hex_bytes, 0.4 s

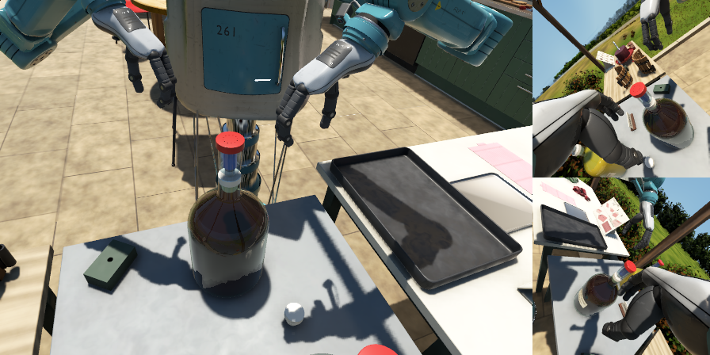R -184 274 526, 0 100 0, 82 0 -57, 55, tips 15 11 124, 21 82 125, 4 82 125. L 88 262 427, -1 100 1, 81 1 58, 71, tips 15 -4 125, 21 -90 125, 4 -89 126. Base. Camera 671, 6 66 75, 100 -9 0

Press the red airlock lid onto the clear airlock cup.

8008008008008008006C08008008008008008008008008007489018537FC7E680145E7FF7F4800800800800800800800800800800
